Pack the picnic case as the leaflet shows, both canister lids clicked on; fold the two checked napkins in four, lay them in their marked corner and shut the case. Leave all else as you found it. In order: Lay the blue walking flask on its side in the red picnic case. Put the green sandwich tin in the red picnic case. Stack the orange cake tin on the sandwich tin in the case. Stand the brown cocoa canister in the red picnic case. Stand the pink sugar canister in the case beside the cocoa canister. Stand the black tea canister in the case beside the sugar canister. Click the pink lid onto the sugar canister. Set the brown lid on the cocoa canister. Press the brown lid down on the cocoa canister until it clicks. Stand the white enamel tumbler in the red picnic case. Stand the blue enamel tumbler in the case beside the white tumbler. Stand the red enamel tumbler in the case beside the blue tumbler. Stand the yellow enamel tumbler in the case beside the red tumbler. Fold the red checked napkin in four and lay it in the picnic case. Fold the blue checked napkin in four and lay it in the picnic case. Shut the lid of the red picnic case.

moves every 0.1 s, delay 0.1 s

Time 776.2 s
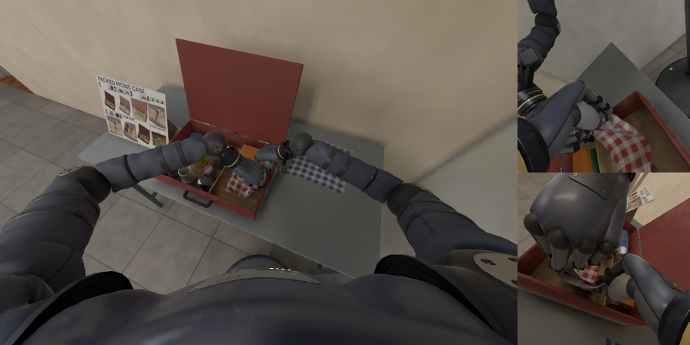C558 R503649344490599494411494545000t514540625i525548625m506550626r490543556l478542551e594603293 L495643323510599508408506539000t514459624i525452625m506457623r490457556l478458551e400588294 E497558

R491486503 L491486503
R491485503500500501500 L491485504
R491484503 L490484504
R490483504500500501500 L490483504
R489482505 L489482505
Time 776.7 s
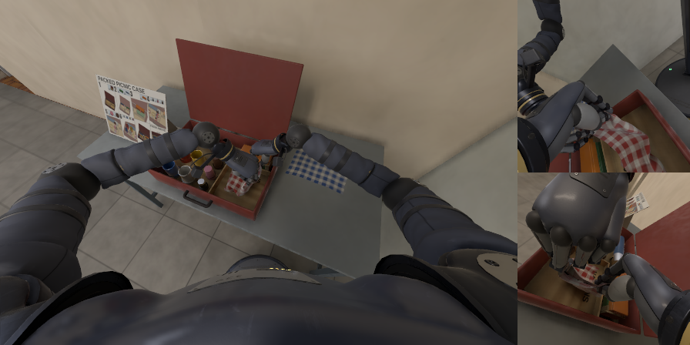C558 R498641346489599494411493545000t514540625i525548625m506550626r490543556l478542551e591602296 L490635325510599508408506539000t514459624i525452625m506457623r490457556l478458551e397584293 E497558

R488481505500501501500 L487481506499500499500
R487480505 L487480505
R486479505500500501500 L486479506
R486479506 L485479506499500499500
R486479507501500501500 L484479506e491487498
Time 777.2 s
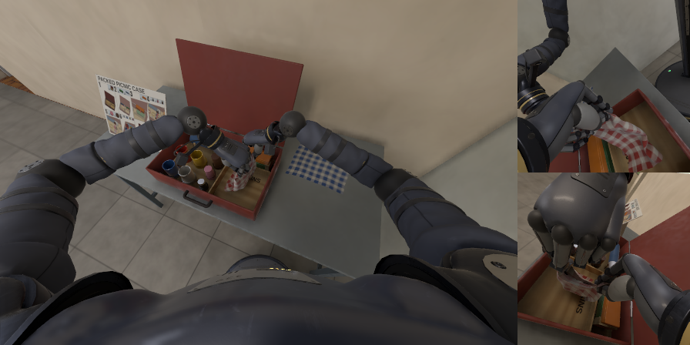C558 R491631349487599494411492546000t514540625i525548625m506550626r490543556l478542551e585599302 L483624328511599507408507539000t514459624i525452625m506457623r490457556l478458551e392580292 E497558

R484478507 L484479507499501499500
R483478507500500501500 L483478508
R483478507500500501500 L482478508499500499500
R482478507500500501500 L482478507
R482478507 L482478507499500499500
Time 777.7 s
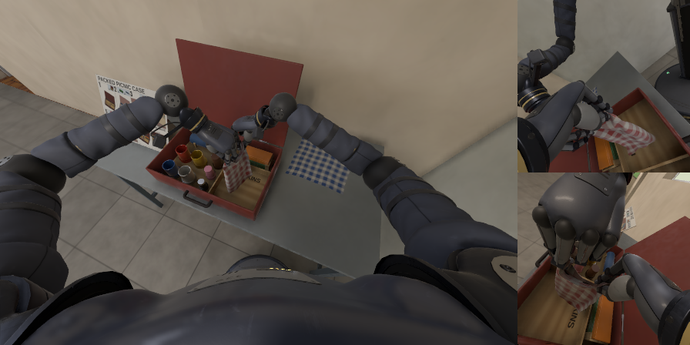C558 R482619353486599494412490545000t514540625i525548625m506550626r490543556l478542551e577594309 L474613332513599506409510539000t514459624i525452625m506457623r490457556l478458551e388574290 E497558

R482478507501501501500 L481478508
R482479508501501502500 L481478509499500499500
R481479508 L481479508499500498500
R481480508 L481480508
R480482509500500501500 L479482509499500499500
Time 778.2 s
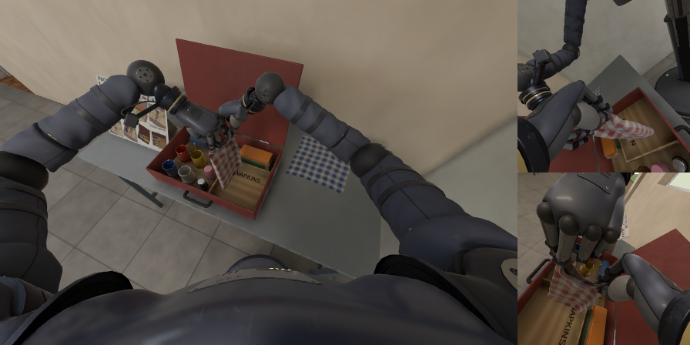C558 R472607357484599495412488546000t514540625i525548625m506550626r490543556l478542551e567588314 L464601336516599505409513539000t514459624i525452625m506457623r490457556l478458551e384569289 E497558

R479484509 L478484509e495491497
R477488509501500501500 L477488510e496491498
R475492510501500501500 L475493511499501499500e496493497
R476498510 L475498510
R478503509500500501500 L477503509
